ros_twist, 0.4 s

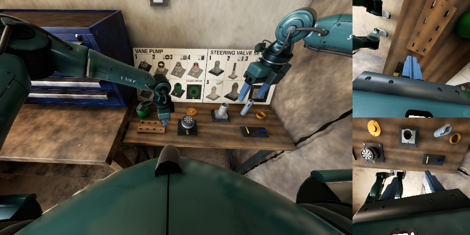R 430 -294 244, -1 1 -100, 21 -98 -1, 70. L 448 35 78, -1 0 -100, 99 11 -1, 2. Base. Head -3 51. Camera 105 -3 530, 63 -3 -77, -5 -100 0

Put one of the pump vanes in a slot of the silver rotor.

right_twist: {linear: {x: 0.000, y: 0.000, z: 0.000}, angular: {x: 0.00, y: 0.00, z: 0.00}}
right_gripper: {position: 0.070}
left_twist: {linear: {x: 0.003, y: -0.171, z: 0.100}, angular: {x: 0.00, y: 0.00, z: 1.01}}
left_gripper: {position: 0.000}
cmd_vel: {linear: {x: 0.000, y: 0.000}, angular: {z: 0.000}}
head: {pan: 0.00, tilt: 0.00}
